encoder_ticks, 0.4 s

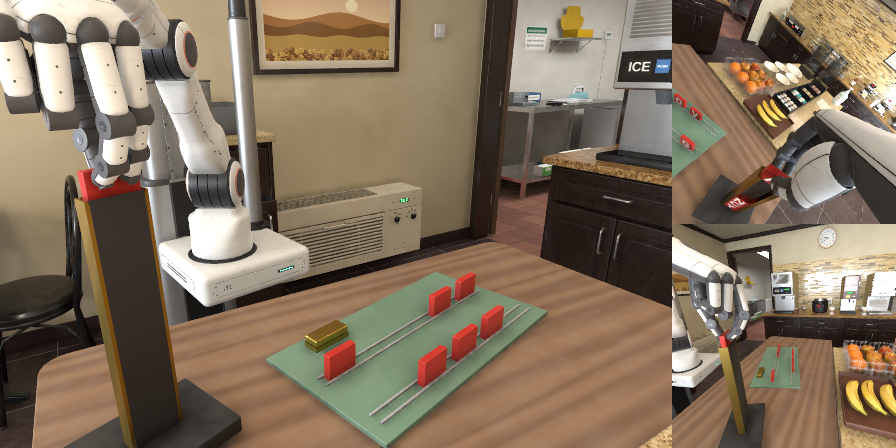R joints 43 28 48 1 98 -83, 624 -350 341, 1 1 -100, 98 21 2, 7, tips 22 51 176, 33 80 178, 9 80 178, -14 60 79, -31 60 72. Torso joints 430. Camera 1095 -450 421, -74 59 -32, 62 78 -2
2535,2368,2594,2060,3158,1105,7,22,51,176,33,80,178,9,80,178,-14,60,79,-31,60,72,430

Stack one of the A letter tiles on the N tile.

2535,2365,2606,2065,3148,1105,10,22,49,176,34,81,178,9,82,178,-14,59,80,-31,60,72,430
